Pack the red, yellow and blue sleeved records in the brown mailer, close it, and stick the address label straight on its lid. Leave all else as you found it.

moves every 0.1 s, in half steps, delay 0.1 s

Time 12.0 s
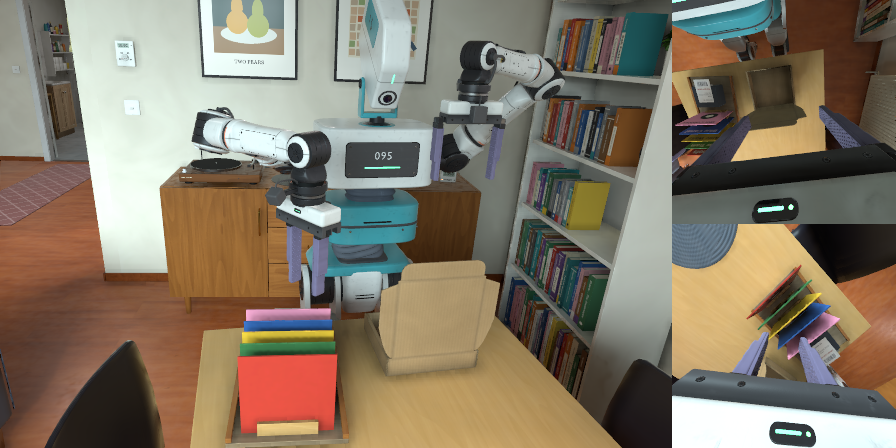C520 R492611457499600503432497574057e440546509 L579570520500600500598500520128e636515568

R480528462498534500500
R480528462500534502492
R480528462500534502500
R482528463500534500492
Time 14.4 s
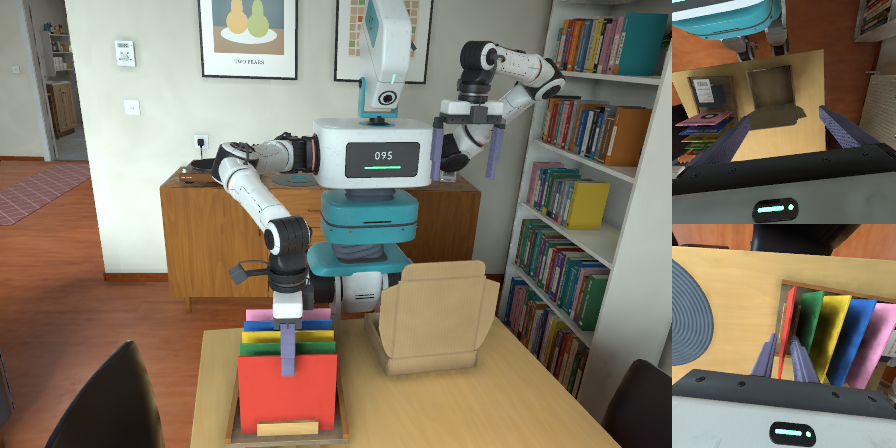C520 R485642437500600503491497600027e451561501 L579570520500600500598500520128e636515568

R500500500
hold
hold
hold
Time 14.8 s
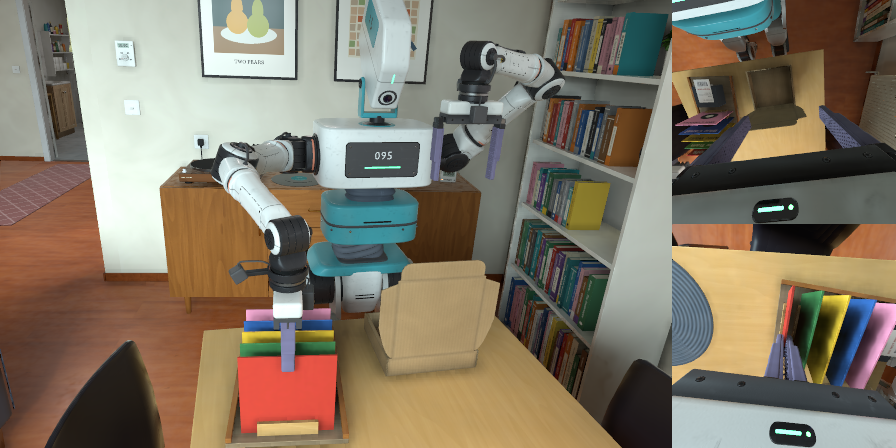C520 R485642437500600504491496600004e451561501 L579570520500600500598500520128e636515568

hold
R500484500
R500464500
R500440498
R500420498
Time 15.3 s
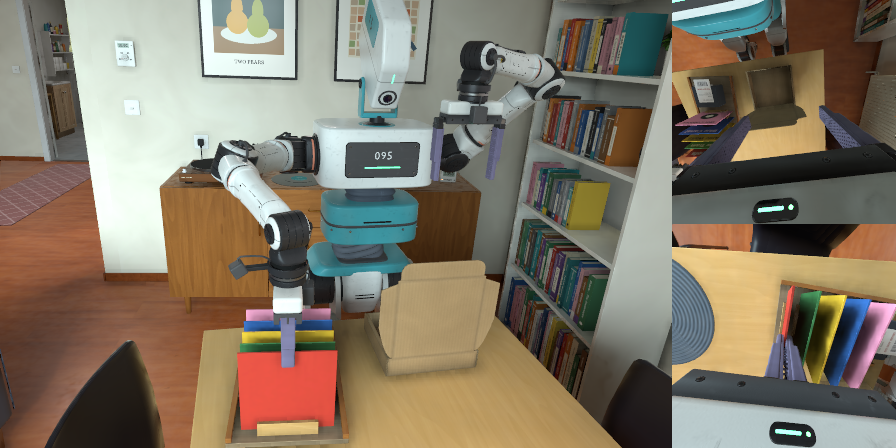C520 R485637437500600504491496600003e451558501 L579570520500600500598500520128e636515568

R500406500
R500400502
R500398500e519452507
R502398500
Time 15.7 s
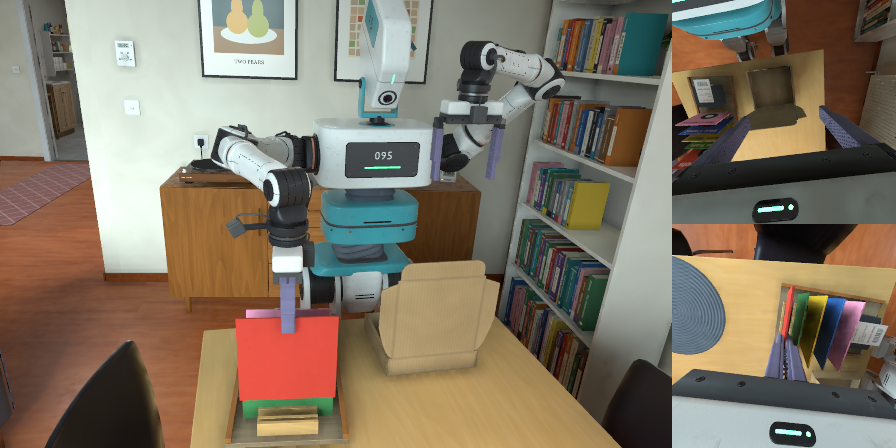C520 R485616437500600503491497600003e453549503 L579570520500600500598500520128e636515568

R503400503500498500500
R504408507500496498500
R508422518502490492500
R513434530503482486500
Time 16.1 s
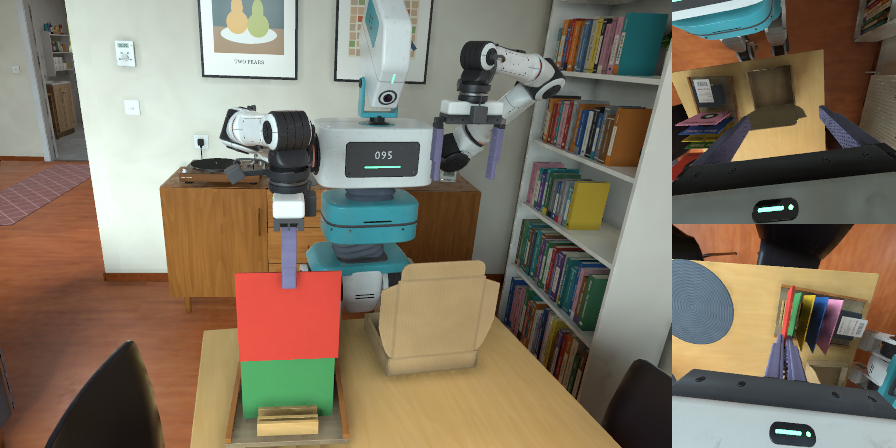C520 R486594439502600504489497599003e456541505 L579570520500600500598500520128e636515568

R517444541502476482500
R523450549503474480500
R526454554503474480500
R530456554501474478500
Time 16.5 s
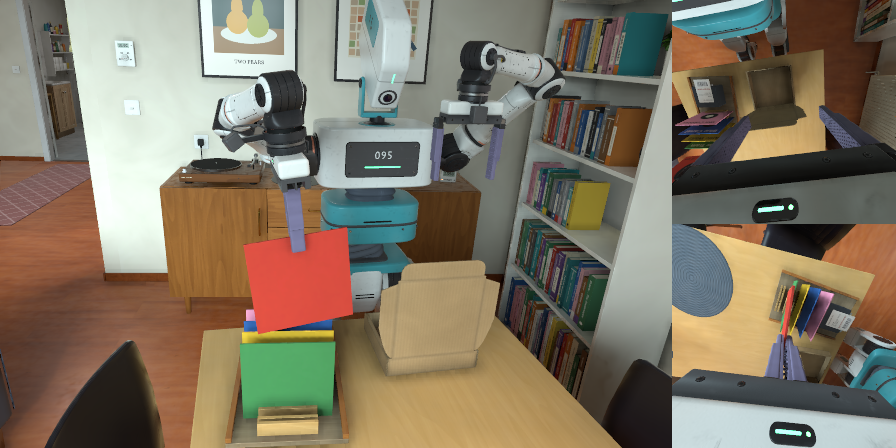C520 R490583447512599506473498596003e450538508 L579570520500600500598500520128e636515568

R532456557499474477500
R533458559499476477500
R535460560498476475500
R537462560498476475500e461500524
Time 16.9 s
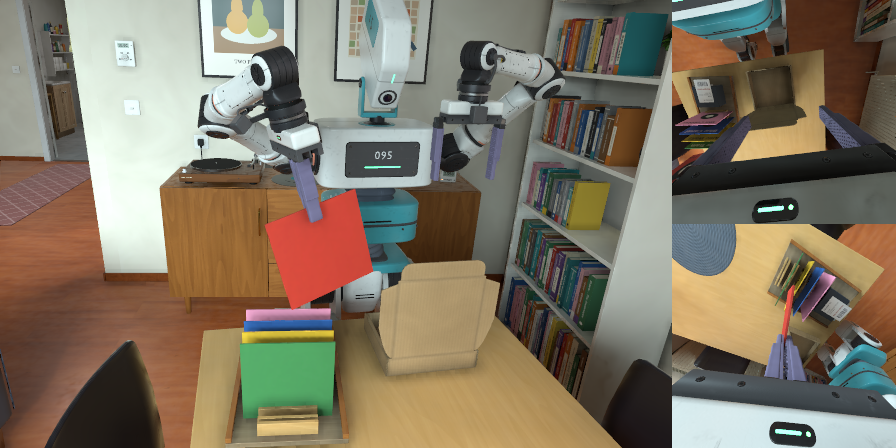C520 R497574459527596509455505589003e441537512 L579570520500600500598500520128e636515568

R537466562495478476500
R539468563495478476500
R539472563495478476500
R541478563493478476500
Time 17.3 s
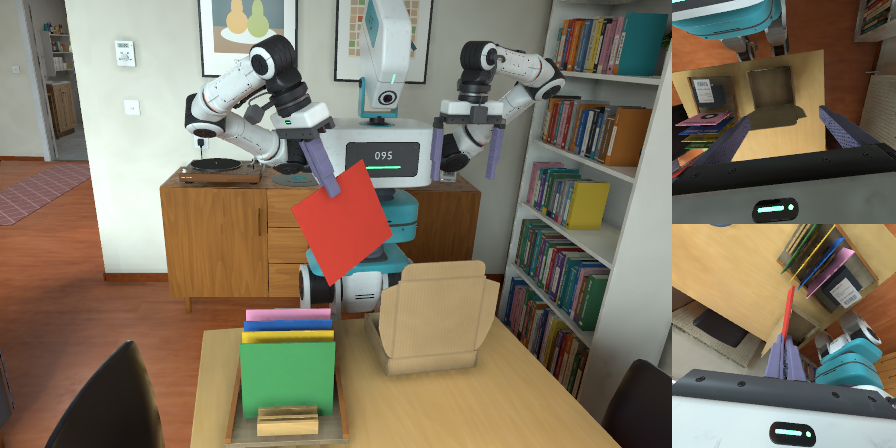C520 R505566473543590511442518579003e432538517 L579570520500600500598500520128e636515568

R541484563491480475500
R541486563491480475500
R541492561491480477500
R543500562489478477500
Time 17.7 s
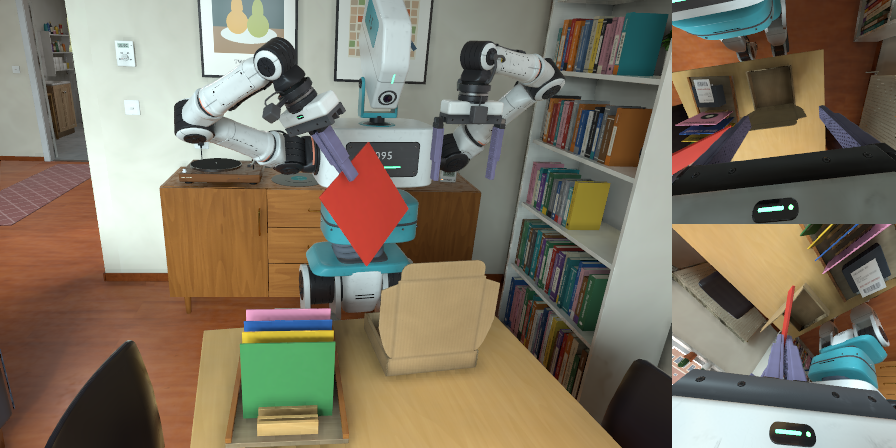C520 R514562487557581513435534567003e425542520 L579570520500600500598500520128e636515568

R545508562489478477500e474522514
R545516562487478476500e474524514
R544526558485480476500e476528513
R544538556485480478500
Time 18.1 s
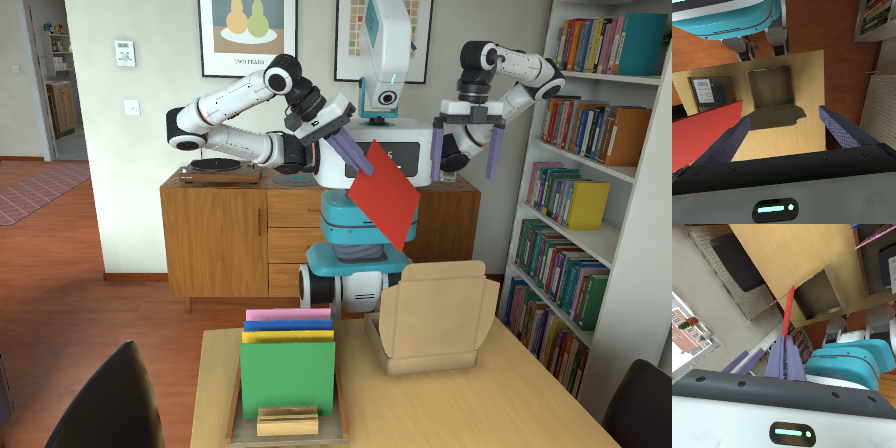C520 R526564502569571516433554550003e418549524 L579570520500600500598500520128e636515568

R543552551484480480500
R541562545482480479500
R538572538482482481500
R535580533481484485500
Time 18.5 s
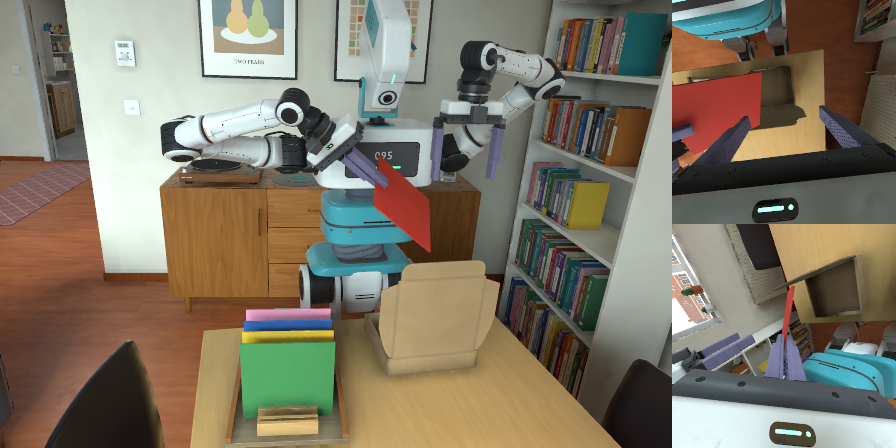C520 R535577513577561518436570532003e415557525 L579570520500600500598500520128e636515568

R531586526482484488500e499528496
R526588519484486490500
R523590514485488492500
R520594509485490492500
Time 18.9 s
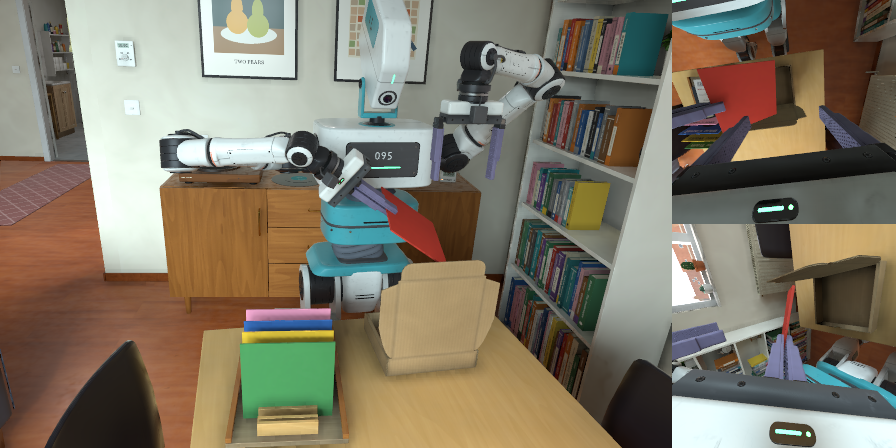C520 R541593518580557519440578517003e415562524 L579570520500600500598500520128e636515568

R518596504485492492500
R516596502487492495500
R513598499486494497500e518536486
R512598493486494497500e516532485
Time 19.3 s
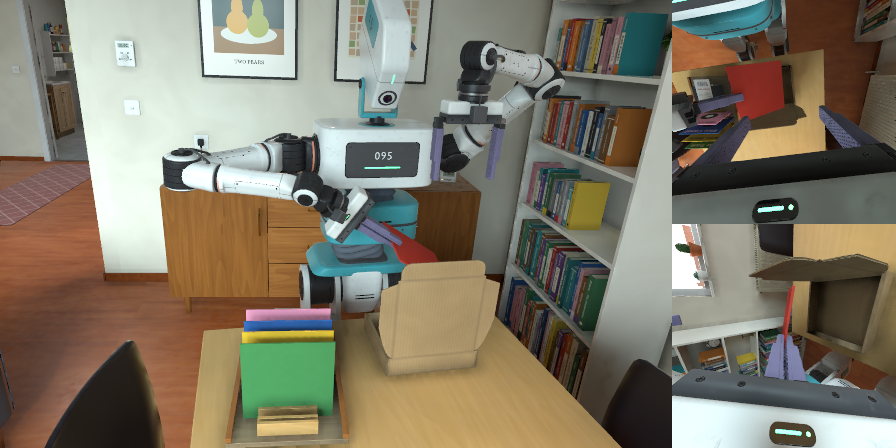C520 R546617520582554519444583502003e418574520 L579570520500600500598500520128e636515568

R510596492486494497500
R509594490488496499500
R506578491490498500500
R504558493494498499500
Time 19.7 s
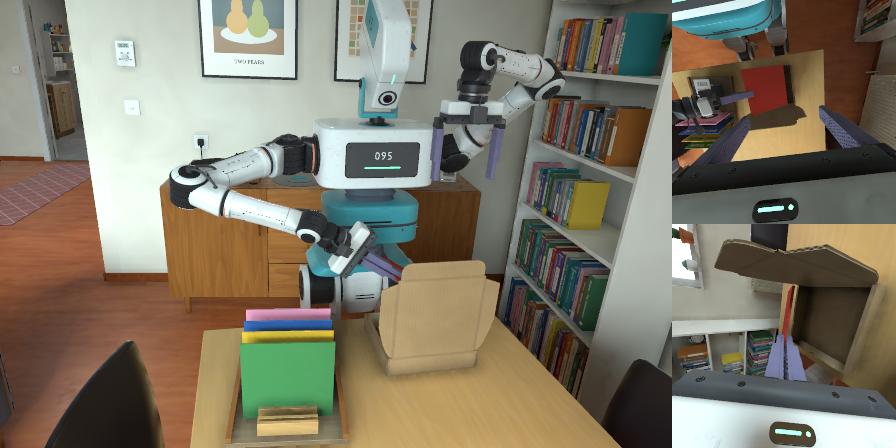C520 R549638518582554517446584492003e422582517 L579570520500600500598500520128e636515568

R501532496
R500510498
hold
hold
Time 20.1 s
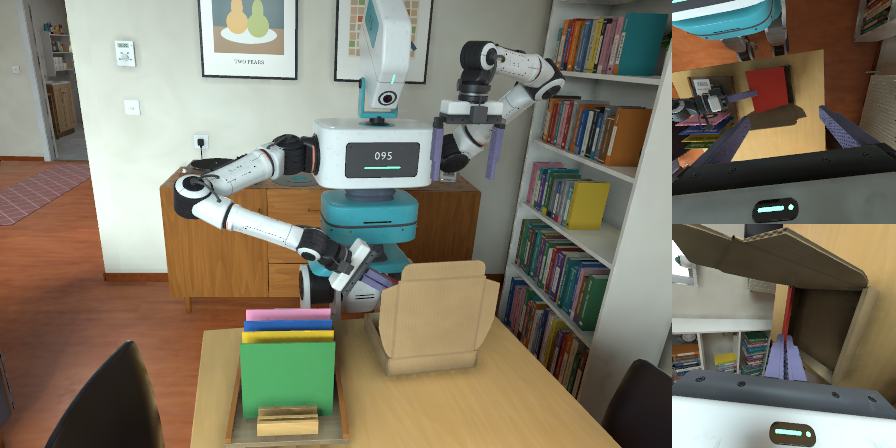C520 R549644517582554517447584490003e423585517 L579570520500600500598500520128e636515568

hold
R511526498498500500500
R523552497
R528564496
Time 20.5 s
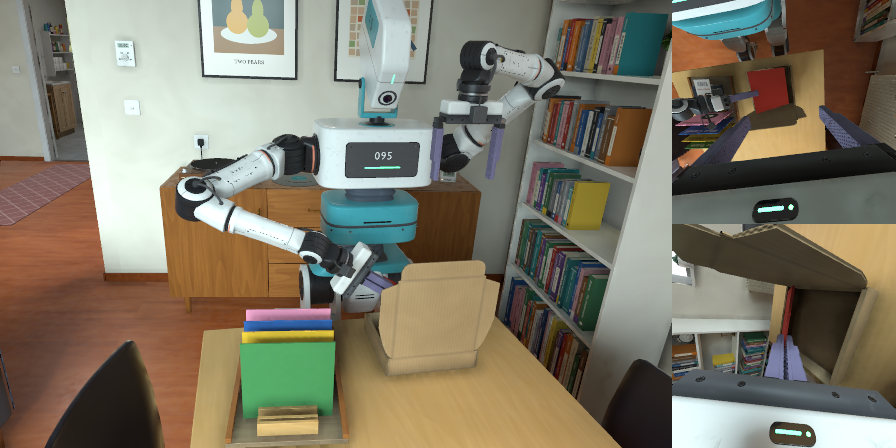C520 R551648517582554516447584489003e424586517 L579570520500600500598500520128e636515568

R526562496
R517548498e527524490
R507530497500502500527
R500514498
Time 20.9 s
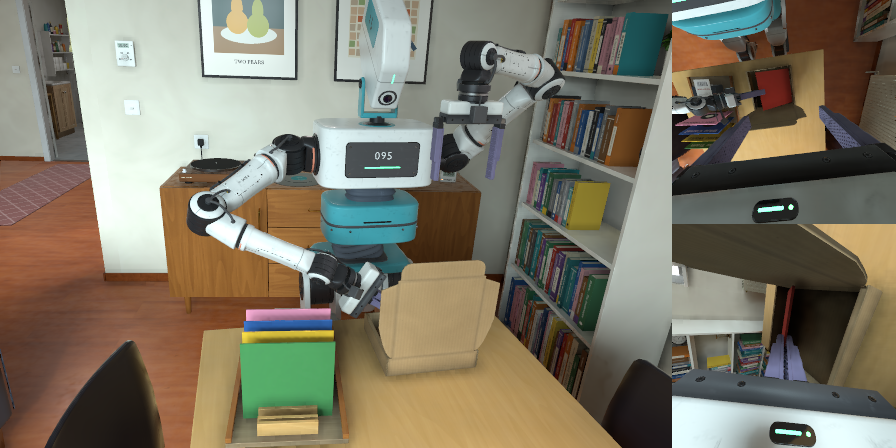C520 R555661516583554516447584490003e431594514 L579570520500600500598500520128e636515568

hold
hold
hold
R500500500
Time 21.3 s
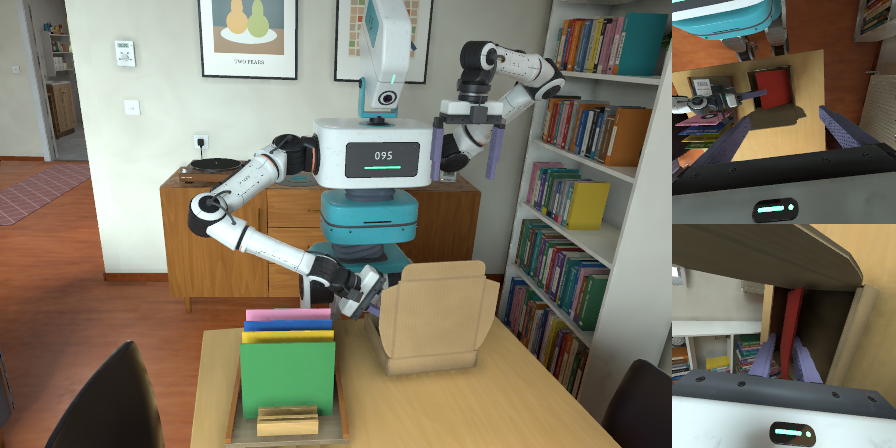C520 R555661516583554516447584490030e431595514 L579570520500600500598500520128e636515568

R500502500499500504520
R498508500498500516500
R496516501495498530500
R488528497493498537500
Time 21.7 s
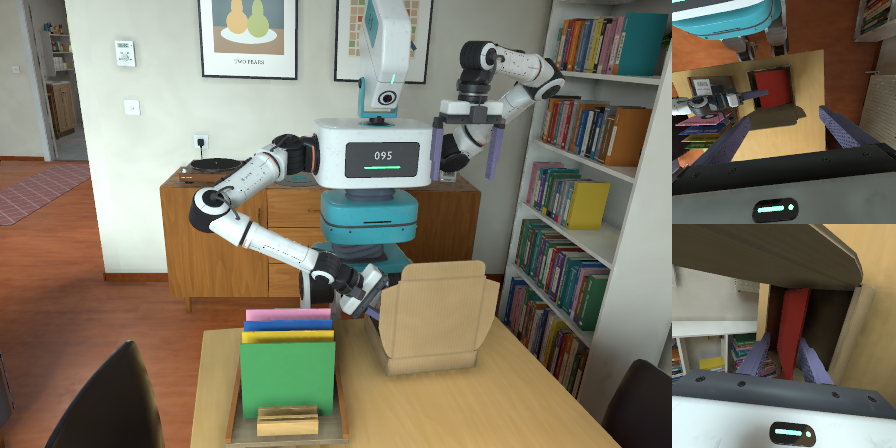C520 R555663516576564515438577487050e437586508 L579570520500600500598500520128e636515568

R482536496493500539500
R482540496493502537500
R484542496491502537500
R487540495491500537500
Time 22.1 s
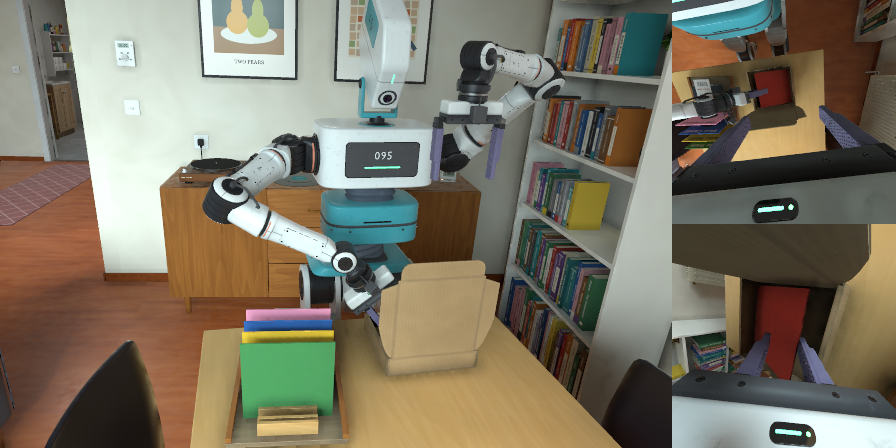C520 R552671516557581512420558484050e445582503 L579570520500600500598500520128e636515568

R489536495493500537500
R490532498493500539500
R492526500493500539500
R498518500491500537500
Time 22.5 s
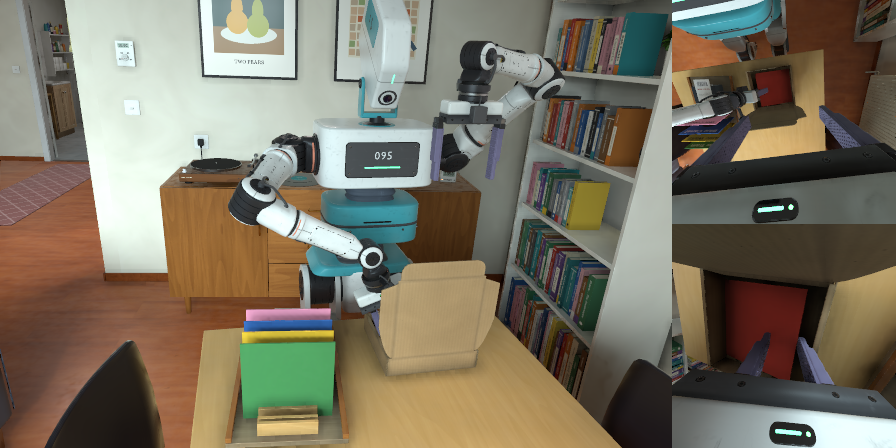C520 R549679515527596506406528481050e465580498 L579570520500600500598500520128e636515568

R502514500491500537500
R501514502493500537500
R502514500494500534500
R498510500495500521500
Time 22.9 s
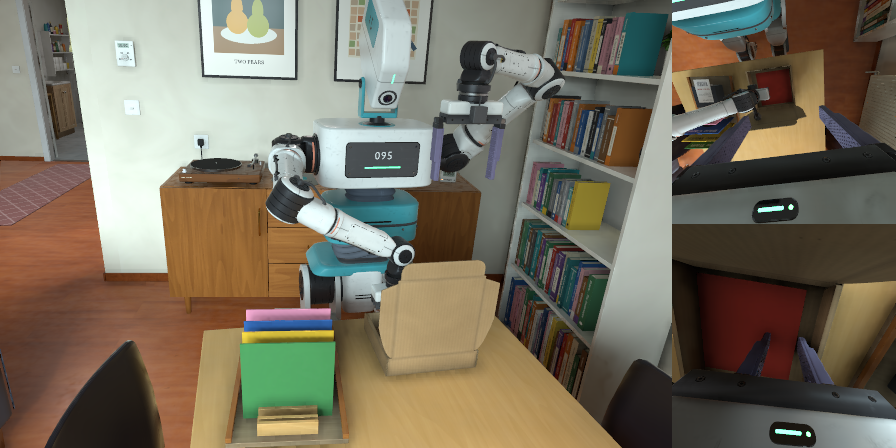C520 R549682515500600500402500481050e485579498 L579570520500600500598500520128e636515568

R492504500498500510500
R486504499
R488504497
R492504498
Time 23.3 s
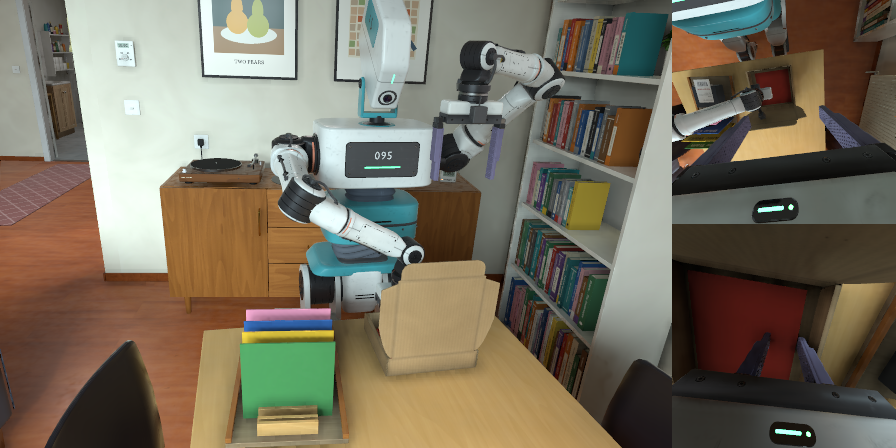C520 R548682515496600499402496481050e487579499 L579570520500600500598500520128e636515568

hold
hold
hold
R498488500 L503504488492508500494
R498466500 L506508475484516498485
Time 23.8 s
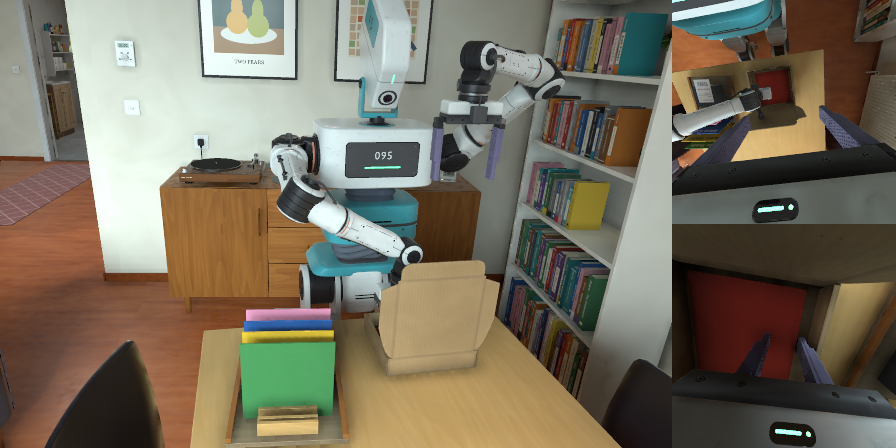C520 R548682515496600499402496481050e486578498 L579570520500600499598500519128e637515568

R500436500500502500500 L507510469480522497500
R498416501500506500500 L507510463476524496477
R483410502498514500500 L507510461476526498500
R469412503499522498497 L505508460476526498491
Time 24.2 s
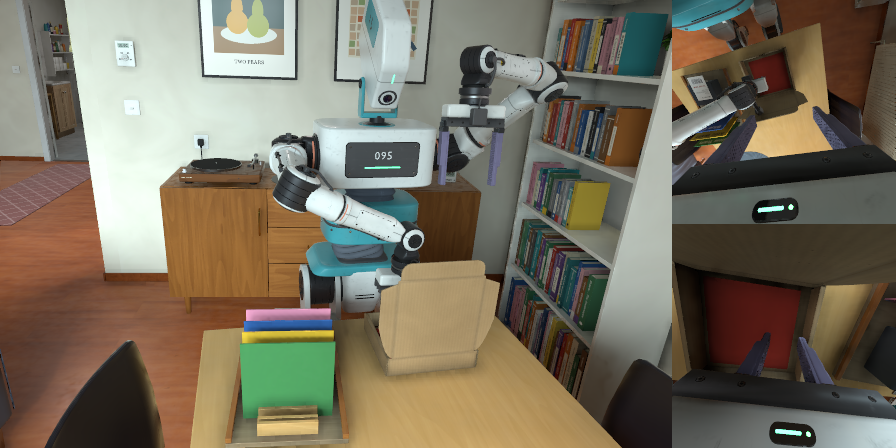C520 R547669515496600499402496483050e484571498 L581572513501599485600500505105e639517568

R461418499499528498500e446440502 L506506458476524496500
R458426494499532498500 L506504456476524496491e518512510
R457432490499532498500 L508504459476526496500
R457436484500534500500 L508504459477526494492
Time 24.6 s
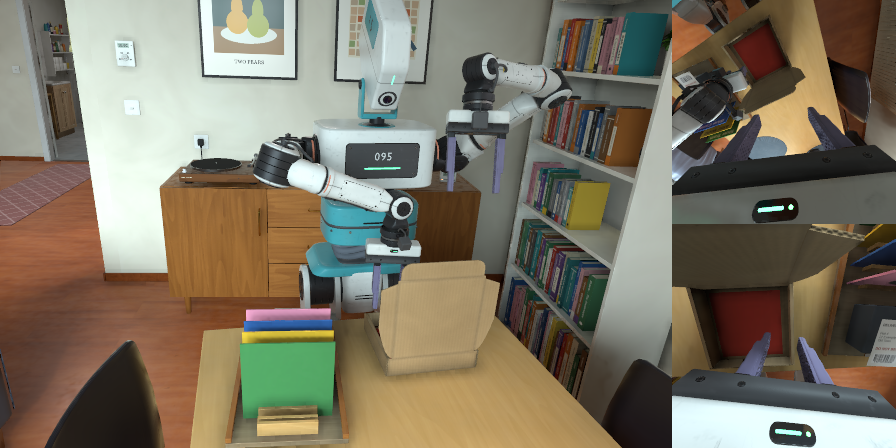C520 R538649514499600497400499506048e469556498 L582573503497594466598497483087e644521570

R456440477500534500496 L508504459477524494500
R456444471499534498494 L508502459475524494491
R457452465499536498500 L508502459475526494500
R456460461500536498500 L506504458475526494490
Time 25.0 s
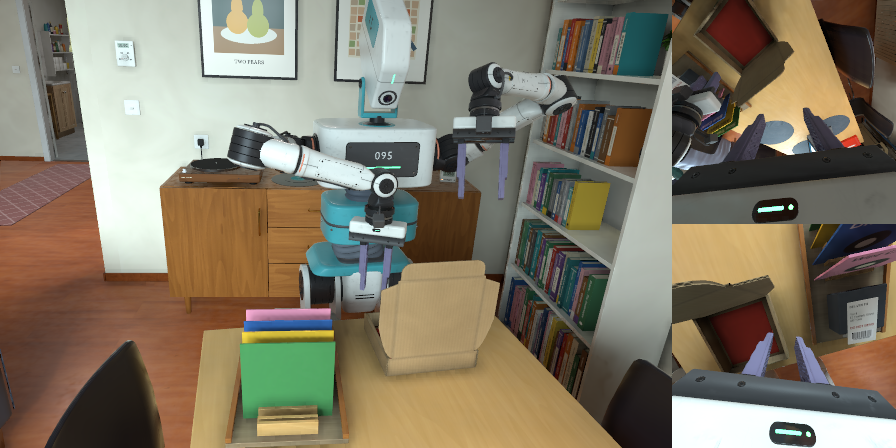C520 R530637510499600497404500529041e458551501 L584574495494587452594489468070e648525571

R459468455500534498500 L508504459475526492500
R460472451500534498496 L507502463476526490491e520522513
R459478447500534500500 L506502465475524492500e519522515
R460484445500534500500 L508502467475524492491
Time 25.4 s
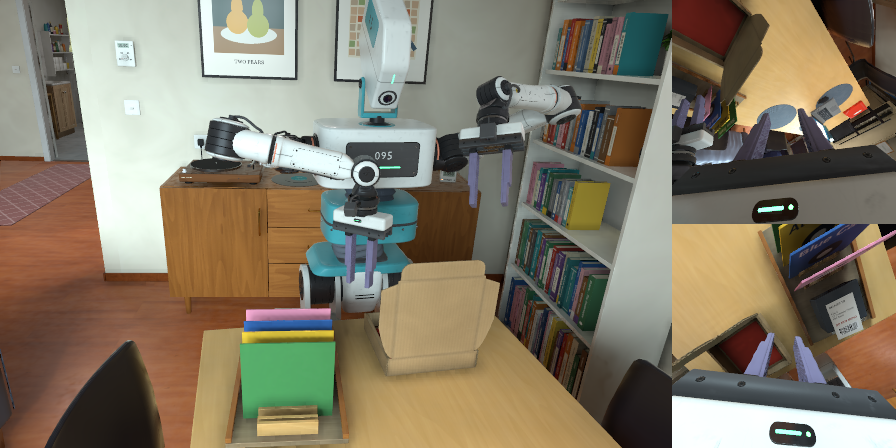C520 R520629500501600497416502554037e446548505 L585575486487578438585476452051e653531573

R460488443502534500500 L507504469476524490500
R458490443502534499496 L507504471476524488491
R456494442500532498500 L506504475474524488500
R457498440500532500500 L505504479474524488497
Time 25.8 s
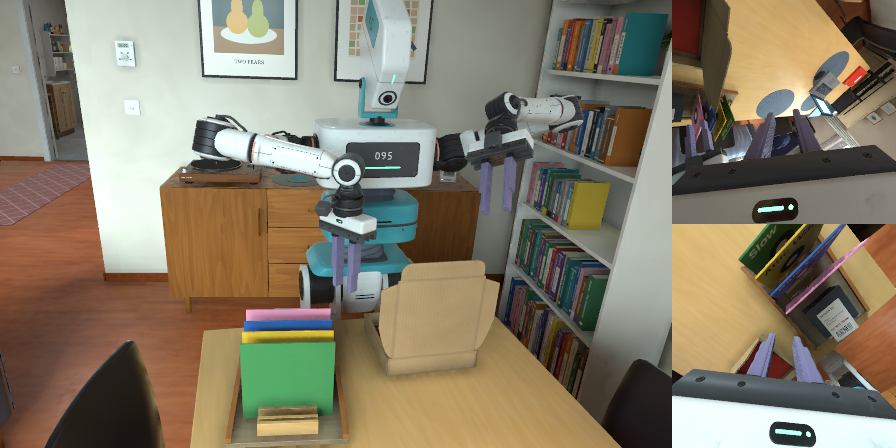C520 R511626488501600499433502574033e438549508 L587576479480566428572460444033e658538575

R457500440502534500500e490498506 L505504481474524488500
R455500440502534500496e490500506 L505504481476522488500
R454500442502534500500 L504502484474522488500
R452504443504534501500 L503502488475522486500
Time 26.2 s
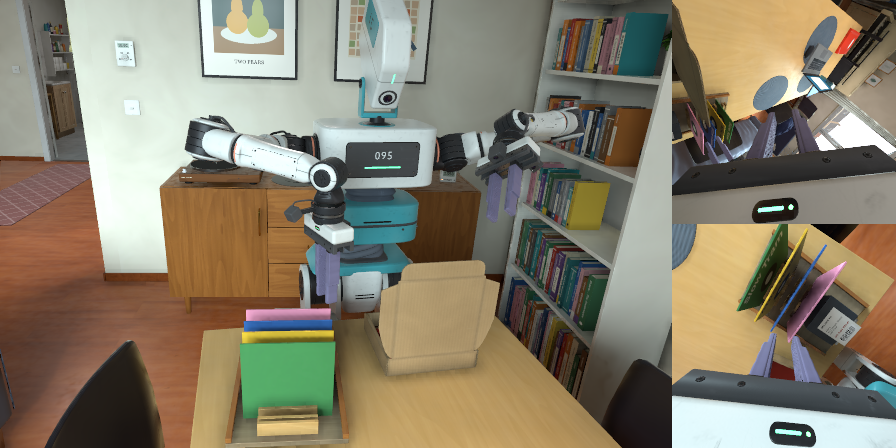C520 R501626474501600500454501589029e435550510 L588577474472554420557442441030e662545579

R447502444501534502500 L504502491475520486500
R447502448501534502497 L506502491475520486500
R451502455501532502500 L505502495475520486500
R457500463501526502500 L505500495473518485500
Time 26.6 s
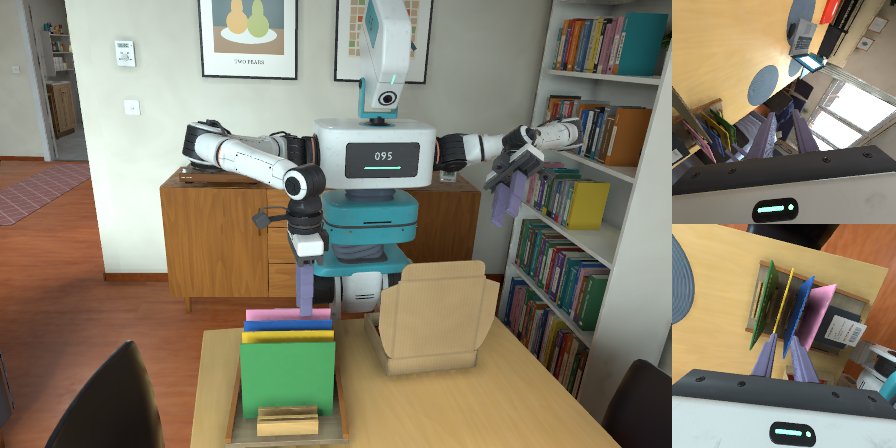C520 R488626461501600503482497598026e433553510 L589577472463539416538424448030e665553584

R476498480501514502500 L505500497473518485500
R493500494 L504500499477516486500
L504500501486508490500
L502498500495502497500
